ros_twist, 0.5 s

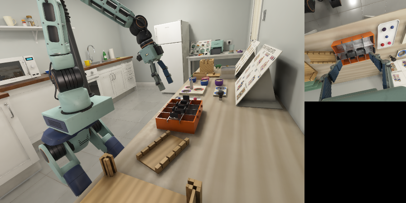R 404 237 180, 37 3 -93, -10 100 0, 100. Base. Camera 716 -364 366, -52 77 -37, 85 51 -13

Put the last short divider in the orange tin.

finished: true
